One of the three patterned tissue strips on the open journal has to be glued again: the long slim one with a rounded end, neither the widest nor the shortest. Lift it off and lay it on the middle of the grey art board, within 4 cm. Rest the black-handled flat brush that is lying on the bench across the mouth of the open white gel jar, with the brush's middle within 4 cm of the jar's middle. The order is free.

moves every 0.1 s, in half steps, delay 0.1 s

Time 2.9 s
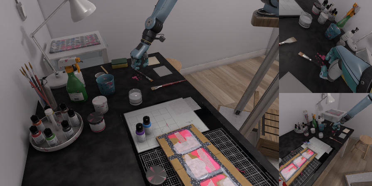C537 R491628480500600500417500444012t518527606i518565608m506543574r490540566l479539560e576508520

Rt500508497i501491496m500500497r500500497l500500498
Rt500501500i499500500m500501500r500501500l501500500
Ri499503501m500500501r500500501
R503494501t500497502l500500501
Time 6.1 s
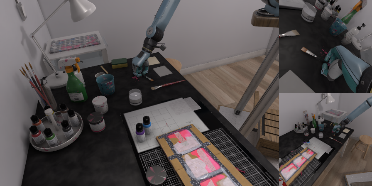C537 R492639480499600499417499444000t518535606i519557607m506543574r490540566l478539559e572518527

Rt500501498i500499499m500500498r500500498l501500499
Rt501503497i501497498m500500497r500500497l501500497
Rt501504498m500500497
Ri501496499m500500497r500500497l501500497
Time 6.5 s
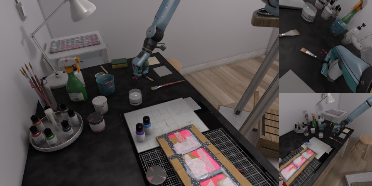C537 R492640480499600499417499444000t518536605i519556606m506543572r490540564l479539558e572519527

Rm500500497r500500497l501501497
Rm500500497
Rt500504499m500500497r500500497l500500498
Rm500500497l500500498
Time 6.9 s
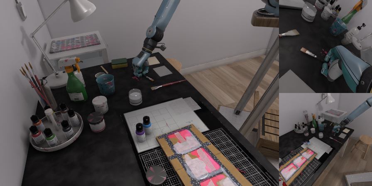C537 R492640480499600499417499444000t518536605i519556606m506543569r490540561l479540555e572519527

Rm500500497r500501497l500500498
hold
Ri500496499m500500497r500501498l500501499
hold
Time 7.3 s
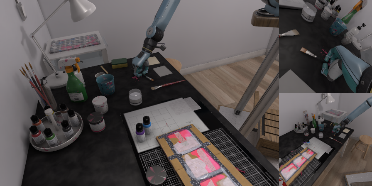C537 R492640480499600499417499444000t518536605i519556606m506543565r490540558l479540552e572519527

hold
R503496501m500502499r500501499l500501499
R504486502
R503476501
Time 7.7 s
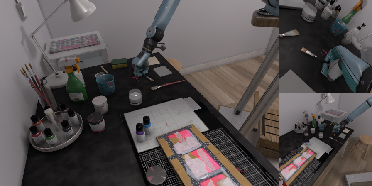C537 R492640480500600499417499444000t517536606i519556607m506544563r490541557l478541551e572519527

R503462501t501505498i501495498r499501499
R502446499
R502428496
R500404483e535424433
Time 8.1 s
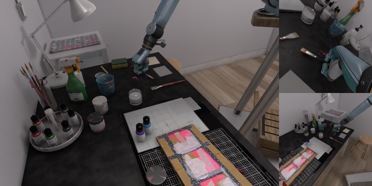C537 R492634480500600500417499444000t518536606i519556607m506545563r490542556l478542551e573515526

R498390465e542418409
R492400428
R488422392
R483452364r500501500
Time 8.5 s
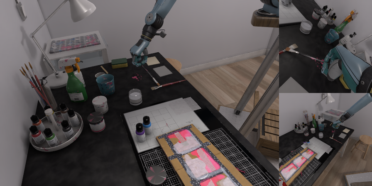C537 R492621476500600499417499444000t518537605i519554607m506545563r490542556l478542551e578504515

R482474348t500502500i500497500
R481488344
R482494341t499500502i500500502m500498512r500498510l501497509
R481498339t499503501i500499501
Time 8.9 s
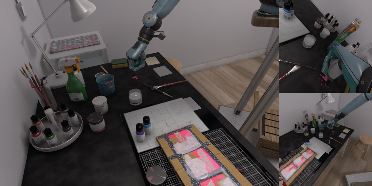C537 R488616452500600499417500444000t518540605i519552607m506545563r490543556l478541551e582505493

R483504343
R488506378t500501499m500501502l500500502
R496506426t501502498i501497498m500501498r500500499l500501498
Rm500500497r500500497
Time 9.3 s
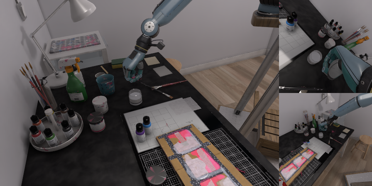C537 R485617430500600500417500444000t517540606i519552608m507543574r490541566l479539560e584515474

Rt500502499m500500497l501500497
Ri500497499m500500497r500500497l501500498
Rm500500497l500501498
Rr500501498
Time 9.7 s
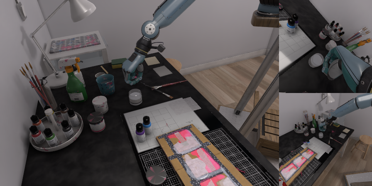C537 R485617427500600500417500444000t517540606i519551608m507544569r490541562l479540556e585517471

R507496503i500498499
R530496509500496500500t501499500i500502500m500500501r500500501l500500501
R559496516500490500500t500494502i499508500m500500502r500499503l500500502
R596500527500482500500t500490500i498512500m500501504r500499505
R623504533500474500500t500491500i499511500r500499503l500500502
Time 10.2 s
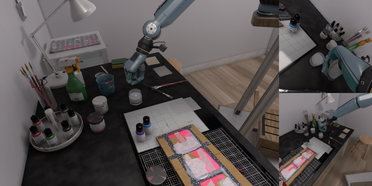C537 R488617428500600500418500442000t518538606i519554608m507544570r490541563l478540556e585514473

R632520534500468500500i499506500m500500502r500500502
R624536530500466500500m500500502
R593552519500472500500m500499502
R558556511500478500500l501499501
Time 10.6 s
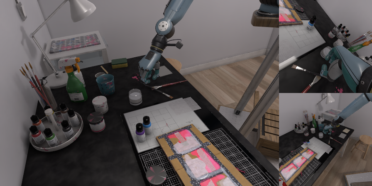C537 R506620433500600500427500432009t518530606i518564608m507544573r490540566l478540558e583503490

R529544504
R514526503
hold
hold
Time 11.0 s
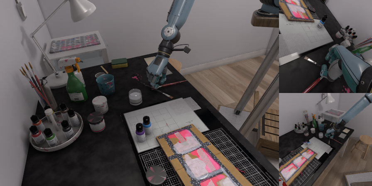C537 R513627435499600500434500425009t518530606i518564608m507543574r490540566l479539559e579507500

hold
hold
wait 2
R501510502
R501522502
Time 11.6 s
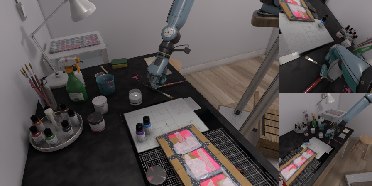C537 R513628435500600500434500425009t518530606i518564608m507543574r490540566l479539559e578507501

R502536503
R501542502500502500500
R503540501
R503538501
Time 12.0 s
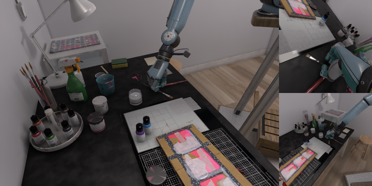C537 R513633435500600500434500425009t518530606i518564608m507543574r490540566l479539559e576511502

R503532501500500500500
R503528501
R502522499
R503516501
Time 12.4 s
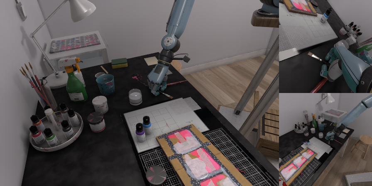C537 R513638435500600500433500425009t518530606i518564608m507543574r490540566l479539559e574516504

hold
hold
Ri500501501
hold
hold
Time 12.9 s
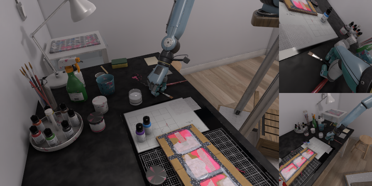C537 R513640435500600500433500425009t518530606i518564607m507543574r490540566l479539559e573517504

R503506501t500503500i500498501
Rt500505500i500496501
hold
Ri500496501
Ri501496501
hold
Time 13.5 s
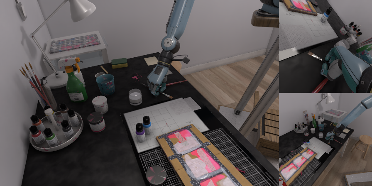C537 R513640435500600500433499425003t518534606i518561607m507543574r490540566l479539559e573517504

Rt500502501i501496501
Ri500496501
Rt500502500
Rt500500499i499500500m500500499
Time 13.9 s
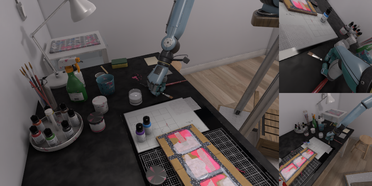C537 R513639435500600500433499425000t518536606i519558607m507543574r490540566l479539559e573517504

R504506502t500502498i500498499m500500497r500500497l500500498
Rt501503497i501497498
Rt501503498m500500497r500500497l501500497
Rt501504499i501496499m500500497r500500497
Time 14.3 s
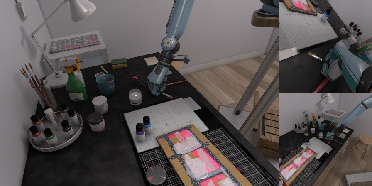C537 R513640435500600500433500425000t518536605i519557606m507543572r490540564l479539558e573517504

R506502501m500500497r500500497l501501498
R506496501i500496500m500500497r500500497l500500498
R506488501m500500497r500500497l500500498
R504478502m500500497l500500498
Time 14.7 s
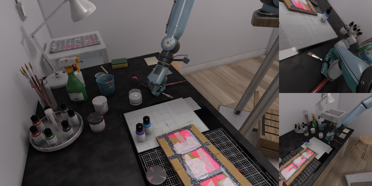C537 R513640435500600500433500425000t518537605i519557606m507543568r490540561l479540555e573517504

R503470501t500504498i501495498m500500497r500501497l500501498
R503460501
R502454499t500505498m500501498l500501498
R502448499
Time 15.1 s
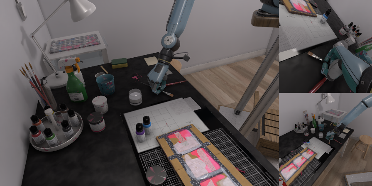C537 R513637435500600500434500425000t518536606i519556607m507544565r490540558l479540553e575514503

R502448499m500501498r500501499l500501499
R501458502
hold
Rr499501499
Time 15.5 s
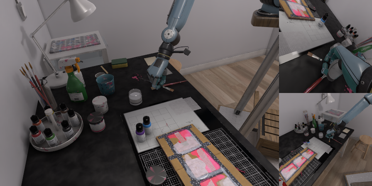C537 R513629435500600500433500425000t518537606i519556607m507545563r490542557l478541551e578508501

hold
hold
R500476500
R495456496500502500500
